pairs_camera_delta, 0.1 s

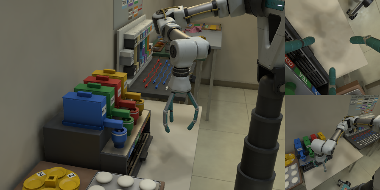R 129 115 1231, -3 93 37, 29 37 -88, 84, tips 0 -48 200, 42 24 200, -42 24 199. Base. Camera 742, 3 -93 -37

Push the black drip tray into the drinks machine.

position x=+0 y=-2 z=+0 rotation rx=+0.1 ry=+0.1 rz=-0.2 grip=+1 thumb thumb_x=+0 thumb_y=+0 thumb_z=+0 index index_x=+0 index_y=+0 index_z=+0 middle middle_x=+0 middle_y=+0 middle_z=+0 | base forward=+0 left=+0 turn_left=+0.0
